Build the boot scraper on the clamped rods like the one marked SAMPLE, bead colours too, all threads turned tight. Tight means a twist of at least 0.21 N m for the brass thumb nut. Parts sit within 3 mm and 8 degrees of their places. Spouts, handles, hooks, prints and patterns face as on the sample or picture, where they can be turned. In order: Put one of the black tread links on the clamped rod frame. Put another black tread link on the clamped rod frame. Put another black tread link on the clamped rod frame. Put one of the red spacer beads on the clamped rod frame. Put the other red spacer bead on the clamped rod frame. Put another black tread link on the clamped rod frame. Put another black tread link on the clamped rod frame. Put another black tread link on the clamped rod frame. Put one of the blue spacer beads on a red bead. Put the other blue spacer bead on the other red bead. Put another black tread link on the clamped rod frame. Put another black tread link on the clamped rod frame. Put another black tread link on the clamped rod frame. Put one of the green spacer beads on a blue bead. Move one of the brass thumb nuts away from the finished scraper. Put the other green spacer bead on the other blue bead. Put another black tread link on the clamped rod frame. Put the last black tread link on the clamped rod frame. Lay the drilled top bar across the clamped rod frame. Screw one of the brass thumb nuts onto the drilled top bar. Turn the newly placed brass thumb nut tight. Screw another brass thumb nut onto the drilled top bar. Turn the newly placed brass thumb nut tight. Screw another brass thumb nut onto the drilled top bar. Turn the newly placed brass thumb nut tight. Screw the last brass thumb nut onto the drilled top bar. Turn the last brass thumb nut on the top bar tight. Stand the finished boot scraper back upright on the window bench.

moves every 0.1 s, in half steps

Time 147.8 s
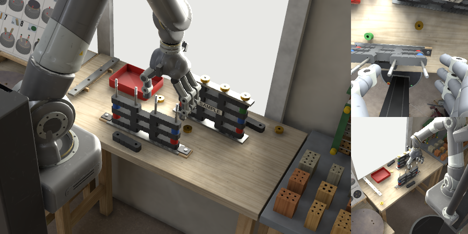C539 R509738562500600499587499450115t500430676i530568678m500568678r470568678e474598504

R487442499498484501500
R476458498498466501500
R470474500497442502500
R467486499496424501500
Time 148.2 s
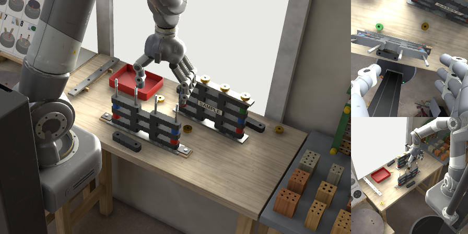C539 R504728562500600498597499475115t500430676i530568678m500568678r470568678e467594499

R469494498496418501500
R470496497496416501500e496496488
R473496497496416501500
R475496496497416500500
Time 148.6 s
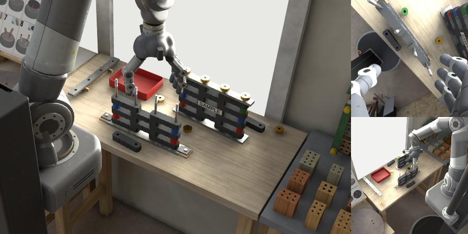C539 R498726561503600495592499538115t500430676i530568678m500568678r470568678e465593496

R473496497497416500500
R473498497497416500500
R476498498497416500500
R476500498497416500500
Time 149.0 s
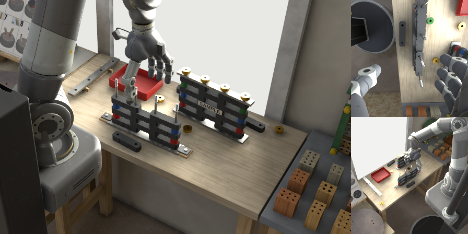C539 R492726561506600497549500587115t500430676i530568678m500568678r470568678e460592494

R476502498499416498500
R475502496500418497500
R475504496500418497500
R475508496500416497500
